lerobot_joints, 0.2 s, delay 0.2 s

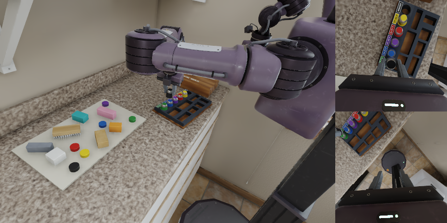R joints 151 31 -110 143 -54 41 -131, 268 -79 291, 0 0 -100, -39 -92 0, 48. L joints 86 39 -93 97 -68 -2 83, 516 92 117, 12 -26 -96, -90 -43 0, 30. Torso joints 867. Base. Camera -37 670 577, 56 -59 -59, -65 -75 13
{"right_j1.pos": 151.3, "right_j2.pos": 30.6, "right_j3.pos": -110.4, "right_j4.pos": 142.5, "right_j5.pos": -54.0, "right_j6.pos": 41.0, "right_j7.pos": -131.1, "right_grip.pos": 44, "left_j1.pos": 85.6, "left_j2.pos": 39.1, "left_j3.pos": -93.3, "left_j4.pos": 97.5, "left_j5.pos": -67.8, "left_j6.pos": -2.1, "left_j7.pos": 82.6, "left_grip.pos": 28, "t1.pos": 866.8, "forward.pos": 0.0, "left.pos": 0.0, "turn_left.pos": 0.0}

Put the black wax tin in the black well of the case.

{"right_j1.pos": 151.4, "right_j2.pos": 30.8, "right_j3.pos": -110.3, "right_j4.pos": 142.6, "right_j5.pos": -54.1, "right_j6.pos": 41.2, "right_j7.pos": -131.1, "right_grip.pos": 44, "left_j1.pos": 87.4, "left_j2.pos": 20.3, "left_j3.pos": -94.2, "left_j4.pos": 82.8, "left_j5.pos": -67.9, "left_j6.pos": 0.6, "left_j7.pos": 80.8, "left_grip.pos": 1, "t1.pos": 865.9, "forward.pos": 0.0, "left.pos": 0.0, "turn_left.pos": 0.0}
